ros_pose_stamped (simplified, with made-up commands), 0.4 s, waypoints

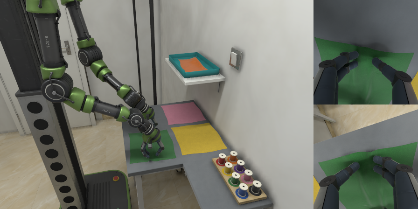R 389 -248 29, 0 0 -100, -98 20 0, 29, tips 0 -22 145, 12 24 147, -12 24 147. L 400 -48 30, 1 0 -100, 100 -1 1, 29, tips 0 22 146, 12 -24 147, -12 -24 147. Base. Camera 263 -1042 777, 17 85 -50, 98 -21 -3
right_pose: {position: {x: 0.3894, y: -0.2479, z: 0.0292}, orientation: {x: -0.634, y: 0.774, z: -0.001, w: 0.002}}
right_gripper: {position: 0.0291}
right_thumb: {thumb_x: 0.0000, thumb_y: -0.0224, thumb_z: 0.1454}
right_index: {index_x: 0.0115, index_y: 0.0241, index_z: 0.1469}
right_middle: {middle_x: -0.0115, middle_y: 0.0235, middle_z: 0.1466}
left_pose: {position: {x: 0.4001, y: -0.0480, z: 0.0298}, orientation: {x: 0.710, y: 0.705, z: 0.005, w: 0.003}}
left_gripper: {position: 0.0288}
left_thumb: {thumb_x: 0.0000, thumb_y: 0.0221, thumb_z: 0.1458}
left_index: {index_x: 0.0115, index_y: -0.0239, index_z: 0.1471}
left_middle: {middle_x: -0.0115, middle_y: -0.0237, middle_z: 0.1470}
base: {forward: 0.0000, left: 0.0000, turn_left: 0.000}

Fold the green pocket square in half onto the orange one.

right_pose: {position: {x: 0.3896, y: -0.2479, z: 0.0294}, orientation: {x: -0.634, y: 0.774, z: -0.001, w: 0.002}}
right_gripper: {position: 0.0501}
right_thumb: {thumb_x: 0.0000, thumb_y: -0.0341, thumb_z: 0.1451}
right_index: {index_x: 0.0115, index_y: 0.0335, index_z: 0.1469}
right_middle: {middle_x: -0.0115, middle_y: 0.0333, middle_z: 0.1466}
left_pose: {position: {x: 0.4003, y: -0.0481, z: 0.0299}, orientation: {x: 0.710, y: 0.705, z: 0.005, w: 0.003}}
left_gripper: {position: 0.0494}
left_thumb: {thumb_x: 0.0000, thumb_y: 0.0337, thumb_z: 0.1457}
left_index: {index_x: 0.0115, index_y: -0.0331, index_z: 0.1464}
left_middle: {middle_x: -0.0115, middle_y: -0.0328, middle_z: 0.1464}
base: {forward: 0.0000, left: -0.0001, turn_left: 0.000}
